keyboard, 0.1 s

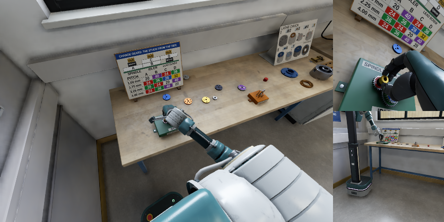R -3 662 424, -6 99 9, -16 -9 98, 11, tips 15 34 123, 24 62 126, 7 57 126, -10 43 56, -22 42 51. Base. Head -30 54. Camera 1597, 0 81 58, 100 0 0

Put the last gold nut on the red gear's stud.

> a1 e12 x11
